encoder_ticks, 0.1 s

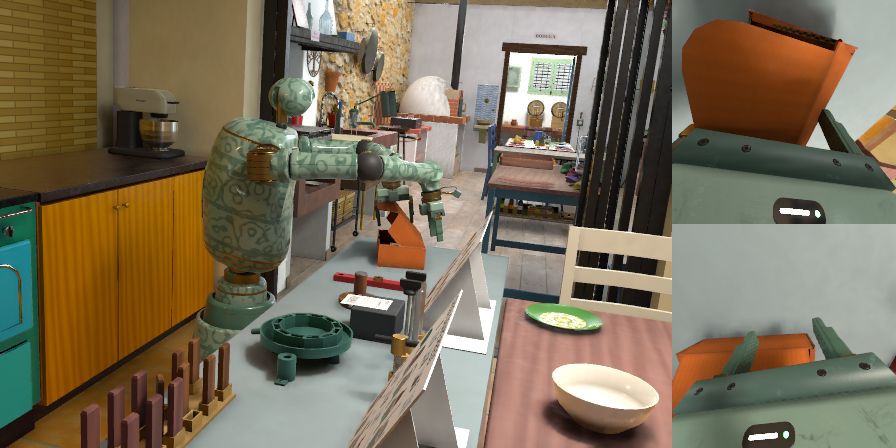R joints 107 5 -103 57 -116 89 17, 659 -37 891, 21 -1 -98, 17 -98 4, 76. L joints 104 23 -91 101 115 -105 23, 522 59 910, 18 -1 -98, 98 3 18, 103. Torso joints 232. Base. Camera 413 -2219 1372, -4 98 -21, 100 6 7
3270,2102,878,2695,733,3064,2237,76,3235,2309,1012,3199,3352,853,2312,103,232,0,0,2048

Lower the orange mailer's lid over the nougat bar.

3269,2103,878,2695,733,3062,2237,73,3231,2309,1013,3190,3363,853,2303,101,232,0,0,2048
